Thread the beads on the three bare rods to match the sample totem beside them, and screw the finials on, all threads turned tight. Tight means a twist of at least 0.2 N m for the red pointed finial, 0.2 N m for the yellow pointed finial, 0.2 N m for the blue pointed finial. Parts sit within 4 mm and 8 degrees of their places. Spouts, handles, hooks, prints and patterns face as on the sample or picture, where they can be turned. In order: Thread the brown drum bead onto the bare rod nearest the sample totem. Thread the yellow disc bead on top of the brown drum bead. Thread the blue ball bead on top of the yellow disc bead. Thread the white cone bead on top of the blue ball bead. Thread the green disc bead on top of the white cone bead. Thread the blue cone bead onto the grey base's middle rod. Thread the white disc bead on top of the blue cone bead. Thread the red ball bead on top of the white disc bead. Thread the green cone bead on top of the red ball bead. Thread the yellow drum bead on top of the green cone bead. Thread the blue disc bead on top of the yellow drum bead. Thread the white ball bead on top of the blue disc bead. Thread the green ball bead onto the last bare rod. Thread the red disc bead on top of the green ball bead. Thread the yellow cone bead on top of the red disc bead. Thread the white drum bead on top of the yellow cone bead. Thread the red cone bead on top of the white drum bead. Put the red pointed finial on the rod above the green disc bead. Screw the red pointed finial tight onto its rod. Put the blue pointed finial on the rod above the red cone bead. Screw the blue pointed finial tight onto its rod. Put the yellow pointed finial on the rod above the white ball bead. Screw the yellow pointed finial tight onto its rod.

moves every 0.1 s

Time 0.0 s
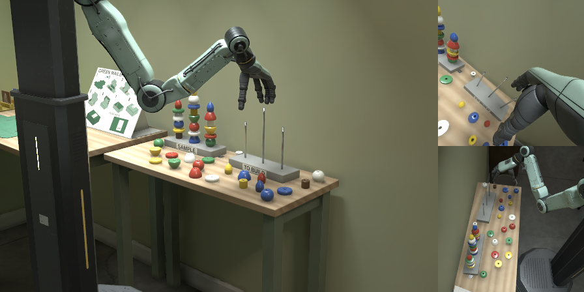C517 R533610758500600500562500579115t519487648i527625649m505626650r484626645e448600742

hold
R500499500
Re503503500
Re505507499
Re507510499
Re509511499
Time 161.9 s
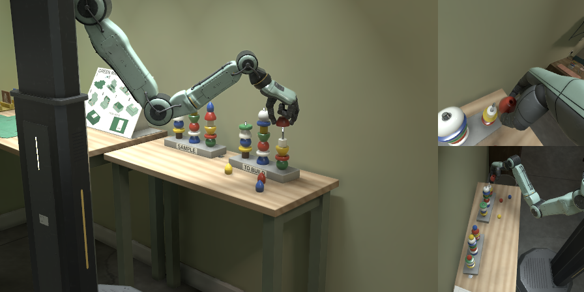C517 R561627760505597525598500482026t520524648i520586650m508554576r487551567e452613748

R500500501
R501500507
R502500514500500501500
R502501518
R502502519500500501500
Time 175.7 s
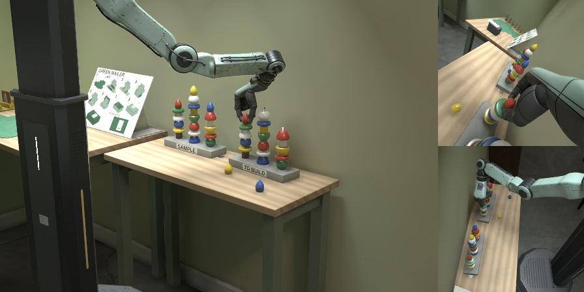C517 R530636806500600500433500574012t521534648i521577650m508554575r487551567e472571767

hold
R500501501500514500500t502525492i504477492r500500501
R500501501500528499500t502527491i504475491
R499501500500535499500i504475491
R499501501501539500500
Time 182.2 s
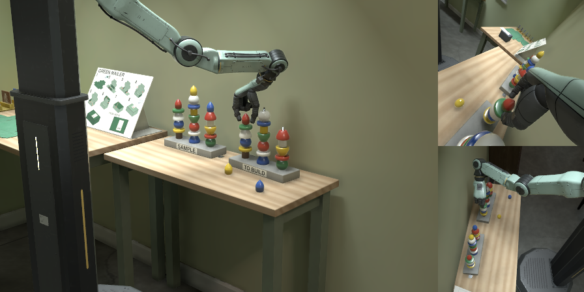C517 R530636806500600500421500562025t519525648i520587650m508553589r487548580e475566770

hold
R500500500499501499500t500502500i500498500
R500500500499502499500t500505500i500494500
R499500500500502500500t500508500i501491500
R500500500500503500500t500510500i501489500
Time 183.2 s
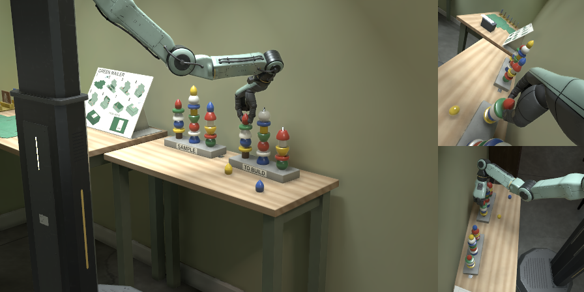C517 R530636806500600499444501583012t519533648i521576650m508553586r487548576e469574766

R499500500501537500500t503528491i504474490m500500496r500500496
R499500500500540500500t504527491m500500496r500500497
R499500500500541499500m500500496r500500497
R499500500501542499500t506527491m500500496r500501497
R499500500501541500500
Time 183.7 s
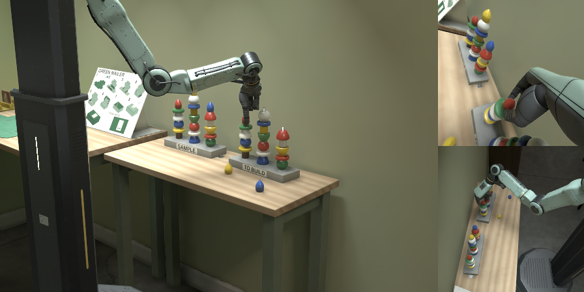C517 R531636805500600500518500598011t517534648i521576649m508553580r487549571e449590759

R498500500500539500500i504475491m500500497r500501497
R498500501500537499500t507527491m500500497r500501497
R498500501500535499500
R498500501500534499500m500501498r500502499
R498500502500533499500
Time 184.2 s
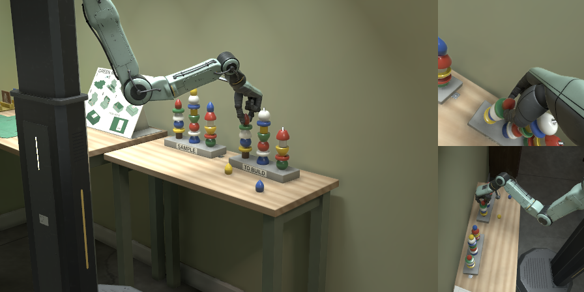C517 R531636805500600500576500565012t517534648i521577650m509554576r487551568e431598759

R498500502500532500500
R499500502500531500500
R499500503499531499500
R499500503499532499500
R499500503500532500500
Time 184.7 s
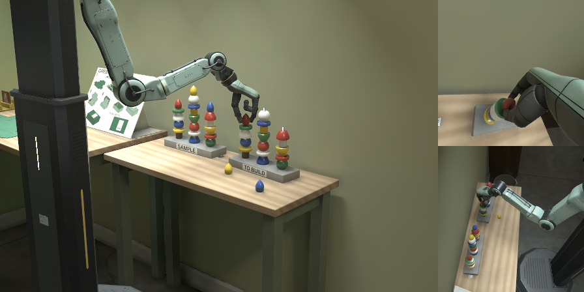C517 R530636805500600500599500510012t517534648i521577650m509554576r487552568e425600761

R499500503500532500500
R499500503499532500500t508526492r500500499
R500500503499533500500
R500500503499535500500
R500500503499538500500
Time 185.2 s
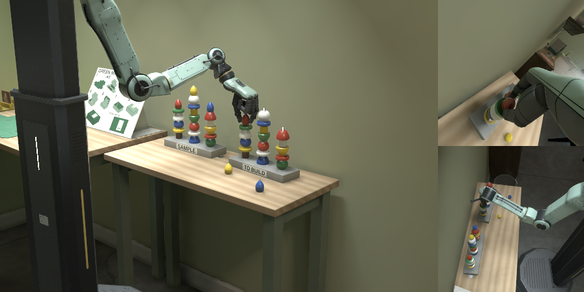C517 R530636805501600500586499449012t518535648i521577650m509554576r487552567e429597769

R500500504500538501500
R500500504500534501500
R501499503499527500500
R501499503499514500500
hold
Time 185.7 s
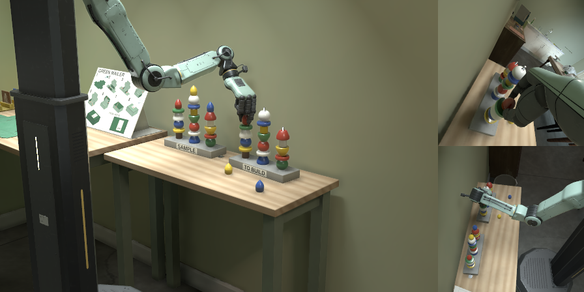C517 R530636805501600500553499415012t518535648i521577650m509554576r487552567e440590779

hold
R501500502500499501500t505517496i503482495
R501500502500498501500t501504499i501496499
R501500502500497500500t499500500i500501500
R501500502500497500500t499500500
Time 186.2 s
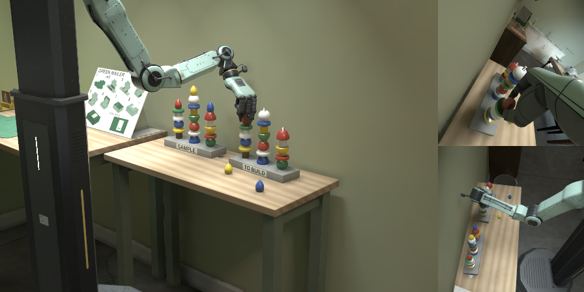C517 R530636805501600500555500417014t518533648i520580650m509554576r487552567e440590779

R500500502500497500500t500499500i500500499
R500500501500495500500
R500500501500486500500t501496500i500502500
R500500500500475500500t501493500i499506500m500499505r500498505
R500500500500467500500t501494500i499507500m500499507r500498506
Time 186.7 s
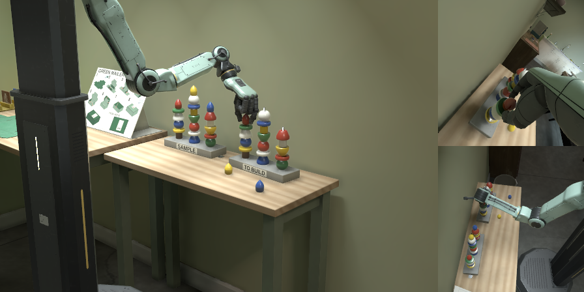C517 R530636806500600500577500436021t518528648i520584650m509553579r487550570e435594775

R500500499500463500500i500504500m499500507r500499508
R500500499500463500500i500501500m499500507r500499507
R500500499500465500500m500499506r500499506
R500500500500466499500
R500500500501467499500m500500503
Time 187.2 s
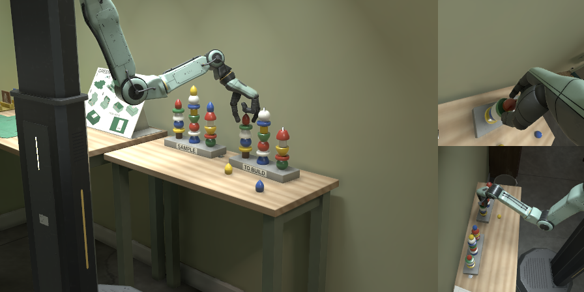C517 R530636806500600499600500499024t519526648i520587650m508552588r487549579e426599764

R500500499501468500500r500500501
R501500499500468500500
R501500500500469500500
R500500500501469501500
R500500500501469501500
